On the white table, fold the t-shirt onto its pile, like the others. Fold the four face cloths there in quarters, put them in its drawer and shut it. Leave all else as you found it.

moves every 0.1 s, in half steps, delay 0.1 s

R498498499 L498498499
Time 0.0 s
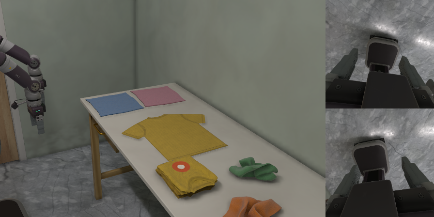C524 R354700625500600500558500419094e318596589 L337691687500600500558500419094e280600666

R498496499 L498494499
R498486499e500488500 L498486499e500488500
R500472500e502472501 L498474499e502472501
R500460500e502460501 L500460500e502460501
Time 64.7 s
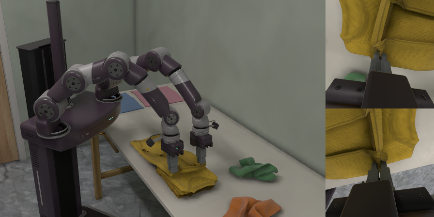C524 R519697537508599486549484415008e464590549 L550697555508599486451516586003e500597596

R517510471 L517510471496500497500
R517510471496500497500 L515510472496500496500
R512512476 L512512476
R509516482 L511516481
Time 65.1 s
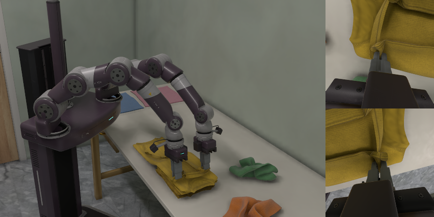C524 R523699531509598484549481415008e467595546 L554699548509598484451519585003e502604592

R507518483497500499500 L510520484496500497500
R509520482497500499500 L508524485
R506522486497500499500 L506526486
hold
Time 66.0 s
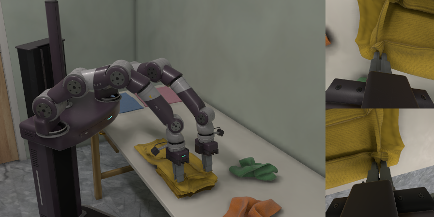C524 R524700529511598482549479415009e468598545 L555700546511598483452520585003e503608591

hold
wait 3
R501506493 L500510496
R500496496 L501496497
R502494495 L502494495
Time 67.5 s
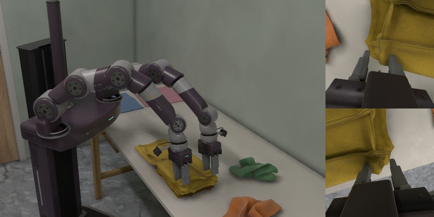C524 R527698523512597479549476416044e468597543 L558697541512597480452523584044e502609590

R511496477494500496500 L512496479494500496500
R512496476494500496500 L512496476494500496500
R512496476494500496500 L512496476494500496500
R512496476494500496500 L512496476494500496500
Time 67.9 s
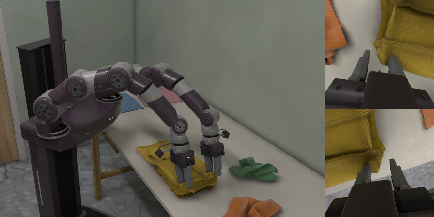C524 R530697519514596476548472417044e468598542 L561697537513596476452527584044e503612590

R510492479 L510492479494500496500
R500472496496500497500 L501472497
R489450514 L491450513
R484436526 L485436523
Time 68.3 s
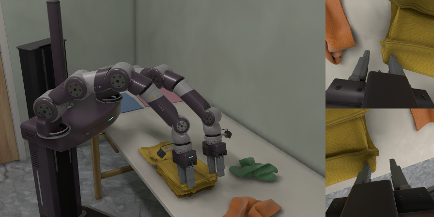C524 R531694516516595473548469418044e468597541 L562693534515595473453531583044e503613589

R484442526 L483440524
R491464513 L490462516
hold
R500498500 L498500501
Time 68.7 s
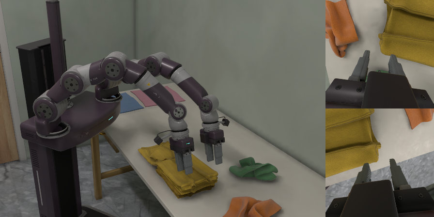C524 R529684520516595473548469418044e464589544 L560683538515595473453531582044e500602592

hold
hold
hold
R496498502
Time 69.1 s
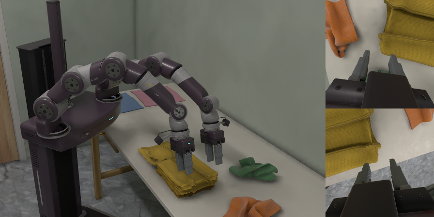C524 R529684520516595473548469418044e463589544 L560683538515595473453531583044e500601592

R497500504 L496498502
hold
R498498501
hold
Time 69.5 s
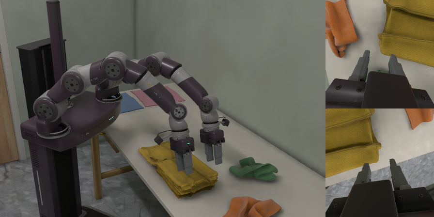C524 R529684520516595473548469418044e463589544 L560683538515595473453531583044e500601592

hold
R480502532504500503500 L480502532503500501500
R463506564509500504500 L462506562508500503500
R455506579509500504500 L450506579509500504500
R455506579510500506500 L450506579510500506500
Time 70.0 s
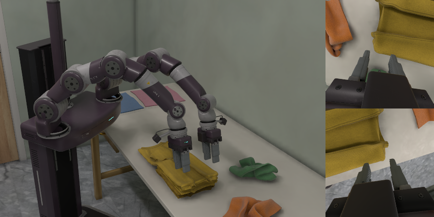C524 R524685529514596477548473417044e461586548 L555684546514596476452528583044e498593596

R456508578510500506500 L452508578511500508500
R457508575510500506497 L455508574511500508497
R455508579510500506500 L454508577512500505500
R456506578510500506500 L451508576512500505500
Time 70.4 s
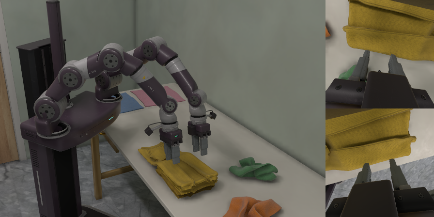C524 R516686543511598482549479416041e459583553 L547686560510598481451521585041e496586601

R455506576512500505500 L451506576510500506500
R454508577513500507500 L453506575510500506500
R455508576510500506500 L453508575511500508500
R455508579510500506500 L453508575513500507500
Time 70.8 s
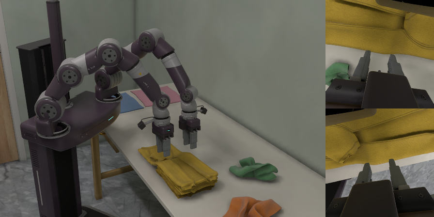C524 R506688561506599489550488414041e455580562 L536688578507599489451513586041e492578608

R455508579512500505500 L453506575512500505500
R454506577513500507500 L453506575510500506500
R455506576511500508500 L453508575510500506500
R459508574510500506500 L454508573510500506500
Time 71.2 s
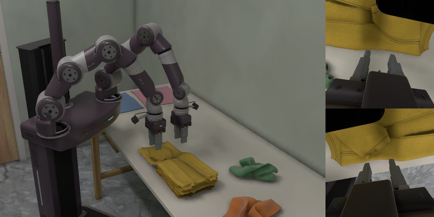C524 R498690575503600495550495413041e453580567 L528690592503600495450506587041e490575612

R464516558 L462516557
R472524543 L471524541505500502500
R477528534503500501500 L477528534
R480528532 L478526531
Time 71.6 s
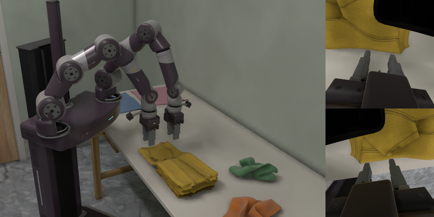C524 R491693588500600499550499413041e452581573 L520693604500600499450501587041e491574617

R479528533 L478526531500500500500
R477528534 L476526532
R476528532 L476528532
R481526530 L479526529
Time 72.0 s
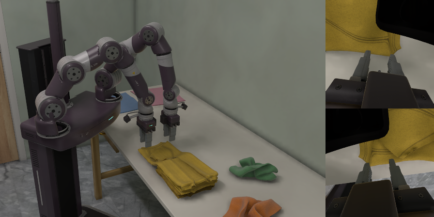C524 R487700595500600499550500413041e452585579 L516700611500600500450500587041e494577619

R487516518 L487514518
R494504505
L497498499
hold
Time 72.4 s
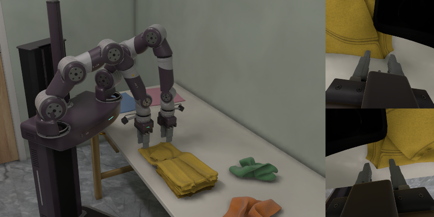C524 R485704599500600500550500413041e453587582 L513703615500600500450500587041e496579621

hold
hold
L500498500
R499500498 L501498497
hold
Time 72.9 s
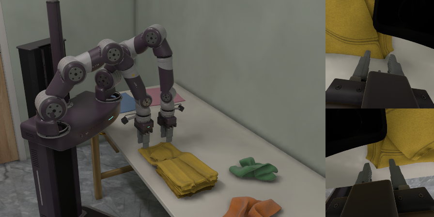C524 R485703599500600500550500413041e453587582 L514703615500600500450500587041e496579621

hold
hold
R496508497499500498497 L498510501497500499497
R496520496496500497500 L500520504495500498500
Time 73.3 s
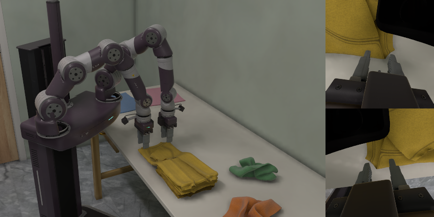C524 R485704599500600500550500413041e453587582 L514703615500600500450500587041e496579620

R495526494494500496500 L500526509494500496500
R496524496 L499524507496500496500
R496520496498500496500 L497518504
R496514497499500498500 L498512501
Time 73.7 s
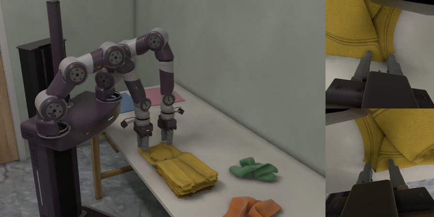C524 R485709598502600497550496413038e454591584 L514709617502600496450504587038e498584623

R497512499 L498510501
R497512499 L497510499
L497506499
hold
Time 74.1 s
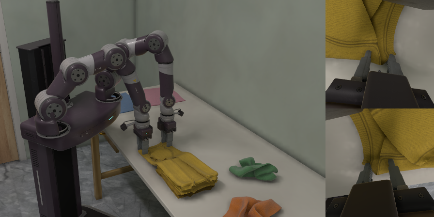C524 R484711598502600496550496413038e455593585 L514711617503600496450505587038e498586623

hold
hold
R497504499500500500494 L497504499501500502494
hold
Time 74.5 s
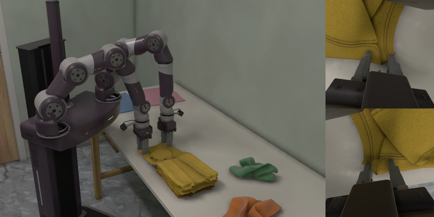C524 R485711598502600496550496413038e455593585 L514711617503600496450505587035e498586623

L496506502
hold
R497504499500500500494 L496504500502500499494
hold
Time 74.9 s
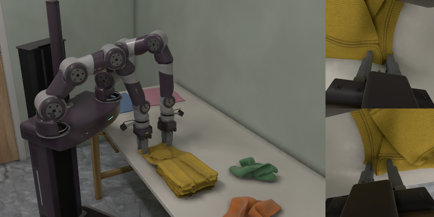C524 R485711598503600496550495413033e455593585 L514711617502600496450505587032e498586623

L495506503501500502500
hold
R497504499501500502494 L494504501501500502494
hold
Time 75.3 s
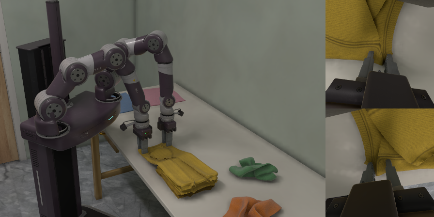C524 R485711598503600496550495413028e455593585 L514711617503600496450505587027e498586623

R496504502501500502494 L495506503501500502493
Re504504503 Le496508502
R496506500500500500493 L495506503501500502494
hold
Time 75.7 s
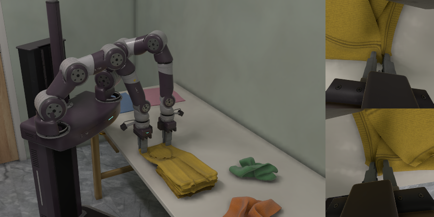C524 R485711598502600496550495414012e455592585 L514711617503600496450505587012e496586624

R496506500501500502495 L495506503503500501495
hold
hold
hold
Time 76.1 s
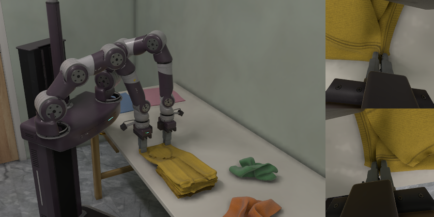C524 R485711598502600496550496414009e455592585 L514711617503600496450505587008e497586623

hold
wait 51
R499490494e504506503 L500492496e491496500
R504474489e497478490 L504476489500500500500e485484496
R505462484500500500500 L507464483e485474496
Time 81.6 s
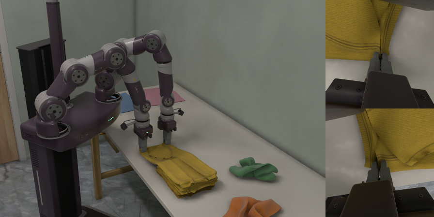C524 R485709597502600496550496414007e455591584 L515709616502600496450505587006e495584623

R509456482e496480488 L508456480500500500495e484468495
R510454479e494486487 L510454479498500501500e482468496
R511452477 L512454476497500499500
R512450474 L515452472
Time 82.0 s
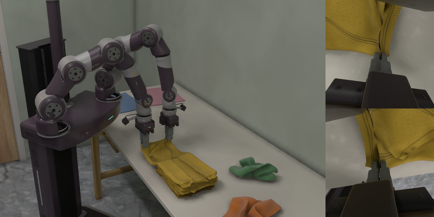C524 R488700593502600496550496414007e452584579 L517700612503600495450506587003e491578622

R514450470 L516450470
R516450465 L517450467
R518450464 L519452466497500499500
R521450462 L521452462
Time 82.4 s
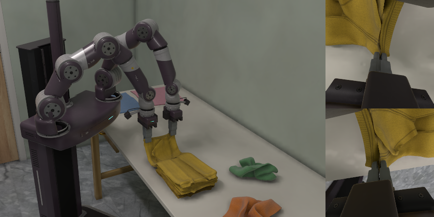C524 R491690587502600497550496414007e450579574 L521690606503600495450506587003e487573621

R521450458 L522450460
R522450455 L522450455499500498500
R523454453 L524452454
R527456451 L527456451497500499500
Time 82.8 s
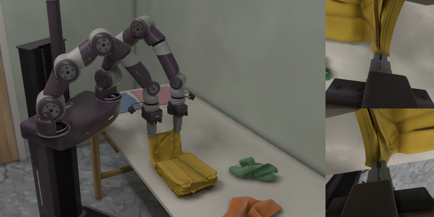C524 R497679577502600497550496414007e447573566 L527679596504600494450508586003e482569618

R528460448 L528460448
R530468444497500499500 L530468444497500499500
R531476442 L533476441
R532486439 L534486438497500499500
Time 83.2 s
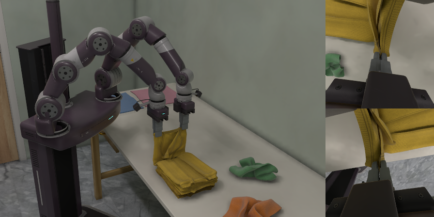C524 R503672566502600496550496414007e448572560 L533672584504600493450509586003e484571614

R534494438 L534496438496500497500
R532506439 L533506441
R532514439 L533514441
R529524443 L532524444496500497500
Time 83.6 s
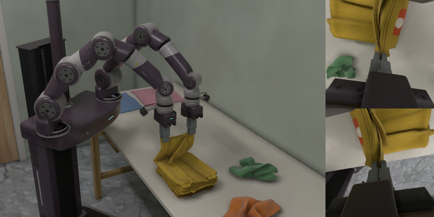C524 R511673553502600496550496414007e453575554 L541673571505600492450510586003e489577607

R529530447 L528530445
R527534451 L527534451
R526536453 L526536453
R523536457 L523536457496500497500
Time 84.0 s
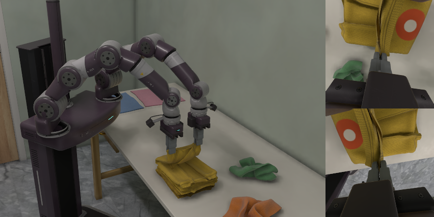C524 R517680542502600496550496414007e459582548 L547680560505599491450511586003e495587600

R522534460 L522536460
R520534461 L521536462
R518534464 L520534465498500496500
R517534467 L518532469
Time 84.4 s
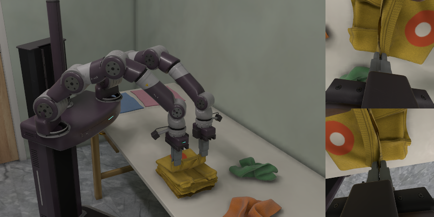C524 R521686534502600496550496414007e463588545 L551686553506599490450512586003e498595596

R516532470 L516530470496500497500
R515528472 L515528472
R512524476 L512526476
R508514485 L508516485
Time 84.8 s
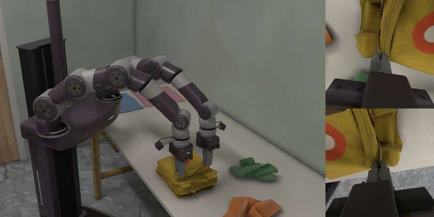C524 R525693528502600496550496414007e467595541 L555693546506599488450513586003e501605592

hold
hold
R496498502
hold
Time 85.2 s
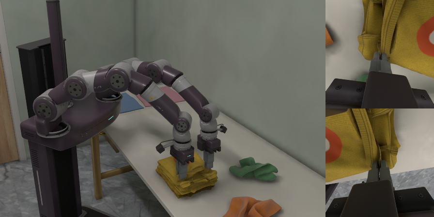C524 R526694527502600496550495414007e468597540 L556694545507599488451514586004e502608591

hold
R499498498497500499507 L499498498499500498510
R499498498497500499521 L499496498499500498524
R497498499497500499500 L499496498497500499500
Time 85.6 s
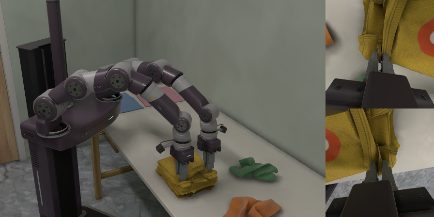C524 R526695526503600495550494414028e468597540 L556694545507599488451514586028e502608591

R500498500497500499514 L501496497497500499514
R500496500 L501496497497500499500
R499496498499500498514 L499496498496500497514
R499498498498500496500 L499496498
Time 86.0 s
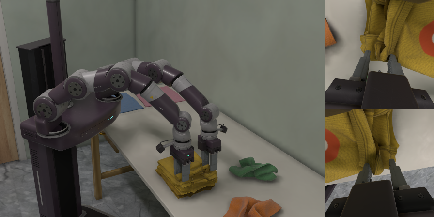C524 R526694526503600494550493414056e468597540 L556694544508599486451517585055e502608591

R499498498
R499498498497500499500
hold
hold
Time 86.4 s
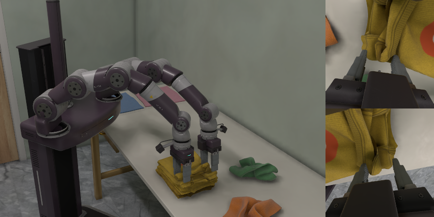C524 R526694526504600492550491414056e468597540 L556694544508599485451517585055e501608591

L498498501
L499498498499500498500
R504496494499500498500 L501496493496500497500
R510496488496500497500 L504496485494500496500
R512496485494500496500 L506494481494500496500
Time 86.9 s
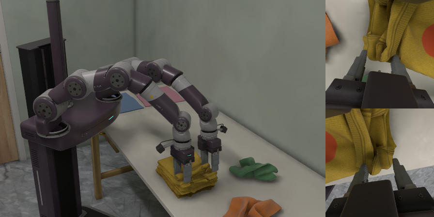C524 R527694525505600492550490414056e468597540 L557693543510598484451519585055e501608591

R512496483494500496500 L506494481494500496500
R512496483494500496500 L506494481493500495500
R513496482494500496500 L505496479491500496500
R515496481494502496500 L507496479491500496500
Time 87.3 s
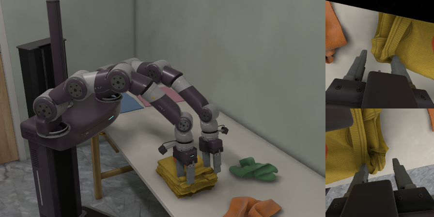C524 R530694521507599487550485415056e469598540 L558693538512597479452525584055e501609590

R513498478494502496500 L511496477491500496500
R514498475493500495500 L513496473490500494500
R514498475493498495500 L512498471490500494500
R515498477493500495500 L512496471490500494500
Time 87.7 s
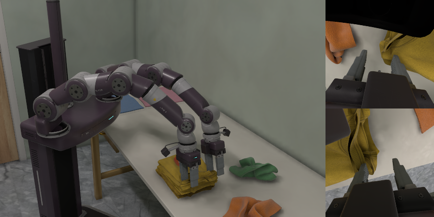C524 R534693515510598482549480415056e470601538 L562692532516595472453532582056e502612589

R513494478493500495500 L511492477490500494500
R503470487494500496500 L506472490491500496500
R488446499494500496500 L497452504494500496500
R479432508 L493438513496500496500
